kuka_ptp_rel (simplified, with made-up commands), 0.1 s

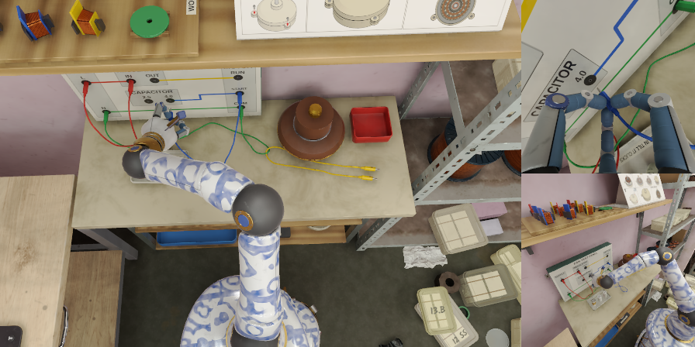R joints 18 38 64 103 84 -61 86, 648 160 104, 76 -19 -62, -64 -12 -76, 9, tips 0 -11 131, 11 6 132, -12 5 132. Torso joints 477. Base. Camera 55 -16 1129, 36 -4 -93, -13 -99 -1

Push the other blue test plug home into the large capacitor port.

PTP_REL {A1 -0.16, A2 0.36, A3 -0.08, A4 -0.66, A5 0.26, A6 -0.02, A7 -0.65}
GRIP(0.0)
